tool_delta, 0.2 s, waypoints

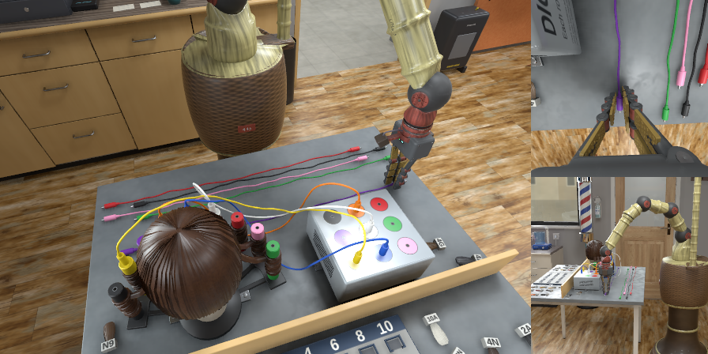R 340 643 570, 3 100 0, -26 0 96, 12. Base. Camera 674, -2 74 68, 100 2 0

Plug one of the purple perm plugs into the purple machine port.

R502498461493498514488 B500500500
